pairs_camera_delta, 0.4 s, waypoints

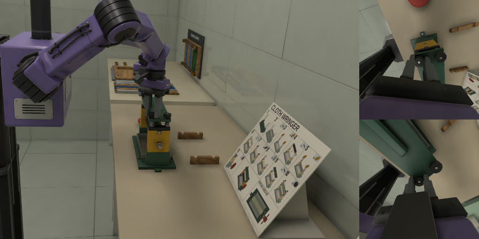R -93 -22 1292, -8 94 32, 92 20 -34, 25. L -140 -106 1524, -8 94 32, 97 15 -19, 24. Base. Camera 605, 8 -94 -32

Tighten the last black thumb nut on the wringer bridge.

R: position x=+1 y=-1 z=+1 rotation rx=-4.9 ry=+56.5 rz=+19.3 grip=-10 | L: position x=+0 y=+0 z=+0 rotation rx=-4.9 ry=+56.1 rz=+18.5 grip=-8 | base forward=+0 left=+0 turn_left=+0.0
